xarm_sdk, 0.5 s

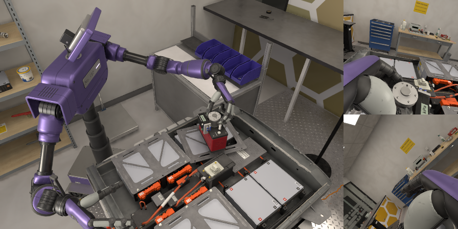R 642 -835 455, 85 53 -5, 53 -84 7, 168, tips 26 -19 216, 37 182 218, 7 183 219, -22 184 213, -49 181 180. L 978 -86 285, -37 -64 -68, -87 49 1, 61, tips 26 -42 218, 41 -130 220, 11 -128 219, -17 -70 115, -38 -69 104. Camera 979 -1304 1451, -17 71 -68, 98 19 -4
right.set_servo_cartesian([642.2, -835.1, 454.8, 124.2, -85.0, 88.1])
right.set_gripper_position(850)
right.move_thumb(26.2, -18.5, 216.2)
right.move_index(36.9, 182.4, 218.3)
right.move_middle(7.0, 183.2, 219.3)
right.move_ring(-21.9, 183.9, 212.8)
right.move_little(-49.1, 180.8, 180.0)
left.set_servo_cartesian([978.0, -86.0, 284.9, 179.6, -47.1, -119.3])
left.set_gripper_position(306)
left.move_thumb(26.0, -42.0, 217.9)
left.move_index(41.1, -129.9, 219.5)
left.move_middle(10.9, -127.6, 218.7)
left.move_ring(-17.1, -70.2, 115.5)
left.move_little(-37.5, -68.8, 104.2)

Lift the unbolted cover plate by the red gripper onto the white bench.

right.set_servo_cartesian([642.2, -835.0, 455.2, 124.0, -85.0, 88.2])
right.move_thumb(26.1, -18.5, 216.2)
right.move_index(36.9, 182.3, 218.3)
right.move_middle(6.9, 183.1, 219.3)
right.move_ring(-22.0, 183.8, 212.8)
right.move_little(-49.1, 180.7, 180.0)
left.set_servo_cartesian([978.5, -84.8, 291.6, 179.7, -47.1, -119.4])
left.set_gripper_position(209)
left.move_thumb(28.0, -70.9, 210.6)
left.move_index(40.3, -114.6, 216.9)
left.move_middle(10.5, -114.0, 215.1)
left.move_ring(-17.0, -70.5, 108.2)
left.move_little(-36.2, -70.0, 98.3)
